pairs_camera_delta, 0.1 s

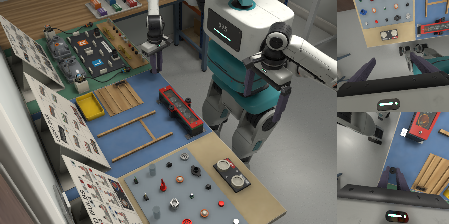R -55 -205 1619, 2 70 71, -75 49 -46, 23. L 301 -23 1081, 2 70 72, -51 -61 61, 128. Base. Camera 1908, -2 -70 -72

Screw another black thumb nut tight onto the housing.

R: position x=+20 y=+14 z=-48 rotation rx=+0.1 ry=-13.2 rz=-13.7 grip=-10 | L: position x=+0 y=+0 z=+0 | base forward=+0 left=+0 turn_left=+0.0
